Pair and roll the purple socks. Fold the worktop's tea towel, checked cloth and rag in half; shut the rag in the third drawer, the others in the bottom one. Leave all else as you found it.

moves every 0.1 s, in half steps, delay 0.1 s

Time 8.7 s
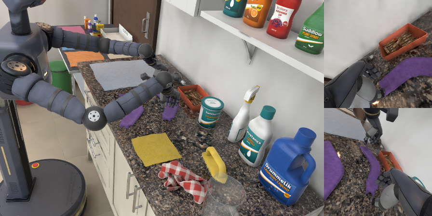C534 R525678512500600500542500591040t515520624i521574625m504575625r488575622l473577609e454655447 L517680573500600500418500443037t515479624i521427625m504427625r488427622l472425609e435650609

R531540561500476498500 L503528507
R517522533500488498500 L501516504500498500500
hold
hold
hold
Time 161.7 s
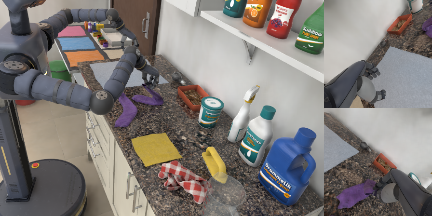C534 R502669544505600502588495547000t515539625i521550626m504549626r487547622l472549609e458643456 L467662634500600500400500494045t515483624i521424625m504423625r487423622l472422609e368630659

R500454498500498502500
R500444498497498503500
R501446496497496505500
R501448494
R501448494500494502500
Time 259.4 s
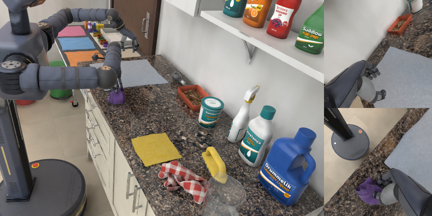C534 R459686548533575443463566565022t515529624i522565627m503566626r487568623l470569611e458634481 L467662634500600500400500495045t515483624i521424625m504423625r487423622l472422609e368629659

R500494498533504518500t500492500i499507499m500507499r501505499l502506499
R502496499533504518500t500499500m500503500
R503500497533502518500i500498500
R503500495533502518500t500502500l500501500
R503500495533504518500
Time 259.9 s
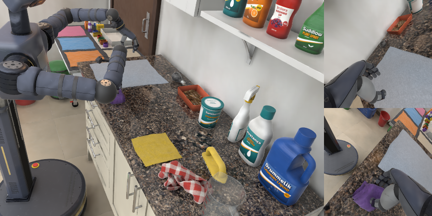C534 R459686549518593468457536582043t515518624i521576626m504575626r488576622l473578609e459643466 L467662634500600500400500494045t515483624i521424625m504423625r487423622l472422609e368629659

R503502495533504518500e492538445
R503504495533504518500
R506502493533502516500
R506502491533502516500
R507504489533504516500
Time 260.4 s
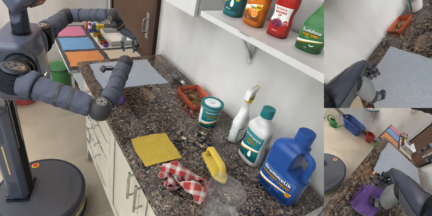C534 R459686548503600495456506590042t515518624i521575626m504575626r488576622l473578609e456652455 L467662634500600500400500494045t515483624i521424625m504423625r487423622l472422609e368630659

R505504489529504515500
R504504491524504512500
R503504497515502508500
hold
R500500500
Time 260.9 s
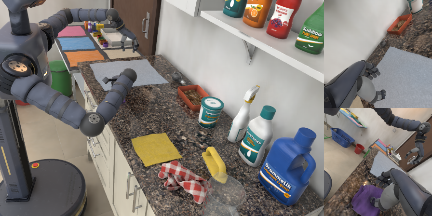C534 R460687547492598519460479589042t515519624i521575626m504575626r488576622l473578609e451662445 L467662634500600500400500494045t515483624i521424625m504423625r487423622l472422609e368629659

hold
hold
hold
hold
R500492500t500496500i500503500m500503500r500503500l500503500
R500484500498500500500t500486500i500511500m500512500r500511500l500511500
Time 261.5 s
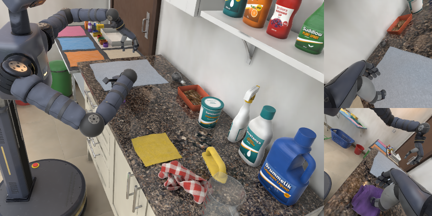C534 R460687547491598519460479589042t515519624i521575626m504575626r488576622l473578609e451662445 L467662634500600500400500494045t515483624i521424625m504423625r487423622l472422609e368629659

R500480500496500499500t500475499i500519500m500518500r500517501l500518497
R500482500497500497500t500479500i500519500m500519500r500517500l500517496
R502482499497500497500t500488500r500513500
R502484499494500499500t500498500
R503486497494502499500
